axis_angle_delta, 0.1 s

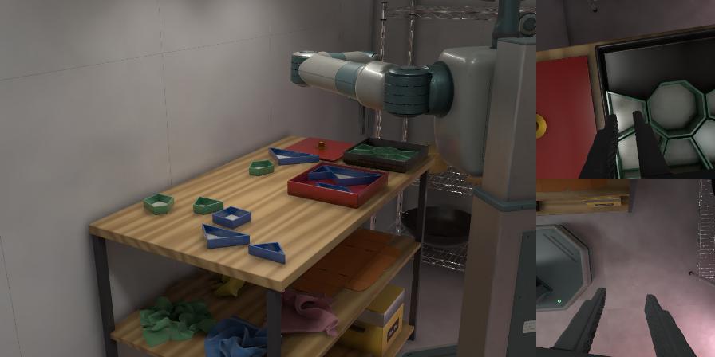R 421 -320 227, 0 1 -100, 55 -84 0, 52. L 712 73 97, 12 -6 -99, -70 -71 -4, 21. Base. Camera -1235 878 637, 92 -21 -33, -22 -97 -1

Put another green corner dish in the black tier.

right position: 0.0 0.0 0.0
left position: -0.5 1.0 0.0; gripper: 5.3
base: 0.0 0.0 0.0
